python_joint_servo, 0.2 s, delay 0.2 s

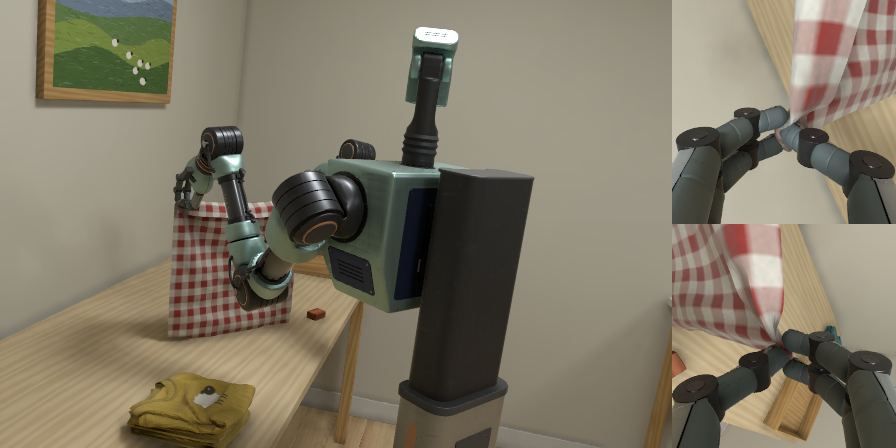R joints 37 -14 123 -10 -110 -4, 602 -177 363, 76 8 -65, 65 -4 76, 0, tips 0 -6 142, 12 7 145, -12 6 144. L joints 41 -15 117 -13 -111 -8, 618 173 363, 72 -5 -69, -69 3 -73, 0, tips 0 6 143, 12 -6 144, -12 -7 144. Torso joints 711. Base. Camera -729 905 646, 72 -66 -19, -65 -75 12
right.servo_j([0.654, -0.246, 2.143, -0.176, -1.921, -0.078])
right.gripper.move(0.000)
right.move_thumb(0.000, -0.006, 0.142)
right.move_index(0.012, 0.007, 0.145)
right.move_middle(-0.012, 0.006, 0.144)
left.servo_j([0.718, -0.263, 2.039, -0.229, -1.931, -0.137])
left.gripper.move(0.000)
left.move_thumb(0.000, 0.006, 0.143)
left.move_index(0.012, -0.006, 0.144)
left.move_middle(-0.012, -0.007, 0.144)
torso.move(0.711)
base.move(0.000, 0.000, 0.000)

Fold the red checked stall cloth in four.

right.servo_j([0.707, -0.261, 2.009, -0.259, -1.922, -0.071])
right.move_thumb(0.000, 0.012, 0.132)
right.move_index(0.012, -0.009, 0.137)
right.move_middle(-0.012, -0.009, 0.137)
left.servo_j([0.758, -0.262, 1.916, -0.268, -1.911, -0.124])
left.move_thumb(0.000, -0.012, 0.132)
left.move_index(0.012, 0.008, 0.137)
left.move_middle(-0.012, 0.007, 0.138)
